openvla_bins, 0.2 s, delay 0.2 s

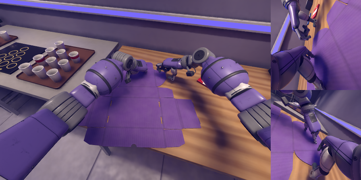R 160 -82 660, -16 53 83, -76 -61 25, 30, tips 15 16 107, 16 78 108, 6 44 74, -10 40 66. L 13 -103 701, -19 17 97, -93 27 -23, 74, tips 14 15 122, 15 -105 124, 6 -44 74, -10 -40 66. Base. Head 0 49. Camera 474, 0 -65 -76

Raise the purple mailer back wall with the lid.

127 133 134 128 128 128 79 128 128 128 128 128 128 128 128 128 128 128 128 128 128 128 128 128 128 158 129 127 128 128 128 128 128 128 128 128 128 128 128 128 128 128 128
